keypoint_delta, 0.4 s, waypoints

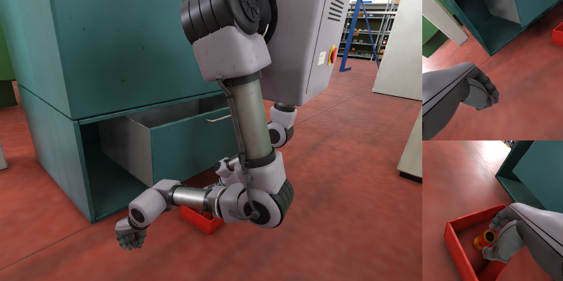R 22 792 956, 0 100 -3, -99 0 13, 44, tips 15 17 124, 23 76 126, 5 76 125, -13 76 122, -34 77 109. L -198 640 601, 6 100 -5, 74 -8 -67, 0, tips 15 -43 124, 21 -53 125, 5 -50 125, -11 -51 122, -29 -52 109. Base. Camera 858, 2 41 91, 100 -5 0

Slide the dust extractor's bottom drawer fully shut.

R500399500496500501505500502t500501500i500499500m500499500r500499500l500500500 L501500499t500498499i500502499m500501499r500500500l500500500
